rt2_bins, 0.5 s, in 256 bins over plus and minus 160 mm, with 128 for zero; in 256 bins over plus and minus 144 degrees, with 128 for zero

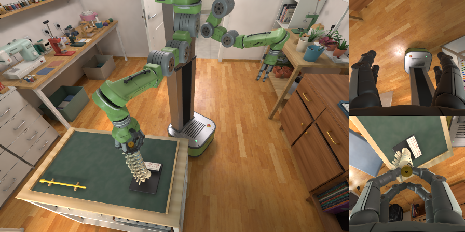R 250 -797 353, 0 1 -100, -1 100 1, 18, tips 18 -17 147, 18 17 147, -18 5 142, -18 -6 142. L 469 195 240, 0 0 -100, 0 -100 0, 126, tips 18 74 147, 18 -74 147, -18 -74 147, -18 74 147. Base. Camera 612 -943 877, -46 51 -72, 78 63 -6

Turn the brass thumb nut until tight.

0 119 115 127 128 128 72 249 128 125 130 128 131 130 128 130 129 128 126 129 128 128 128 128 128 128 0 128 128 128 128 128 128 128 128 128 128 128 128 128 128 128
